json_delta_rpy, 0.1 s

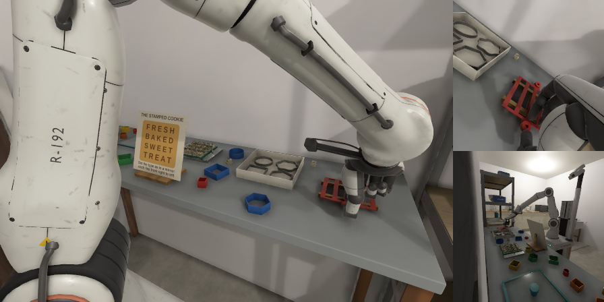R 523 -310 834, 5 0 -100, 100 0 5, 10, tips 24 44 155, 25 89 156, 9 62 105, -14 57 94, -30 55 84. Base. Camera -25 -268 1189, 81 44 -39, 47 -88 -2

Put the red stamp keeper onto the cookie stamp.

{"arm": {"grip": 0.03, "thumb": {"thumb_x": 0.0, "thumb_y": 2.0, "thumb_z": 0.0}, "index": {"index_x": 0.0, "index_y": -3.0, "index_z": 1.0}}}
